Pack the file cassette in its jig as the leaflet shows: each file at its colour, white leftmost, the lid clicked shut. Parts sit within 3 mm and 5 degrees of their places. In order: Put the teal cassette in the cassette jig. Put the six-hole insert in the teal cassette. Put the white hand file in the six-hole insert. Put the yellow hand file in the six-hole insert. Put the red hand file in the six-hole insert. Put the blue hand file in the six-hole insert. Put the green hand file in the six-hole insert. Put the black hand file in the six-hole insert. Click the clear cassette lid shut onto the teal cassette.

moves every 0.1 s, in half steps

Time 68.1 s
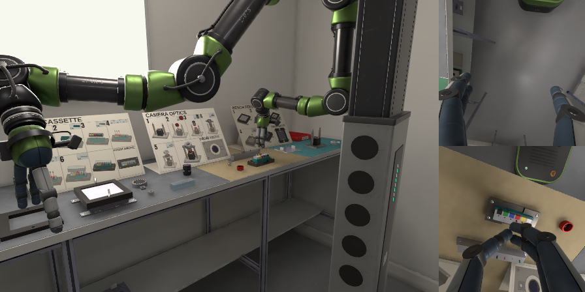C512 R555566580494600498456495410000t500492645i512505647m488503646e619510512 L425549362500600500576500435126t500575645i512426647m488426647e491491408

R501516494
R503516495
R504516497
R504514499
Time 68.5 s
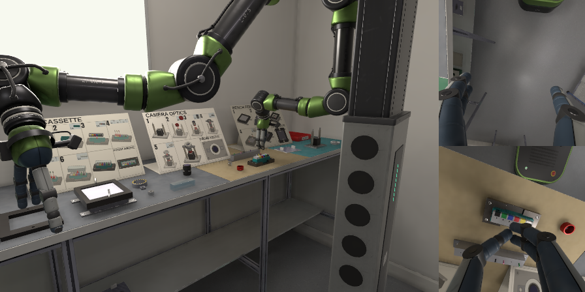C512 R555568580494600498456495410000t500492645i512505647m488503646e619510512 L425549362500600500576500435126t500575645i512426647m488426647e491491408

R502510500
hold
hold
hold
R505502503
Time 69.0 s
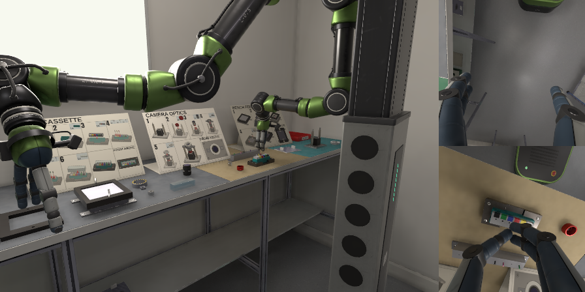C512 R555570579494600498456495410000t500492645i512505647m488503646e619510512 L425549362500600500576500435126t500575645i512426647m488426647e491491408

R505506505
R505510505
R505512503
R504518501
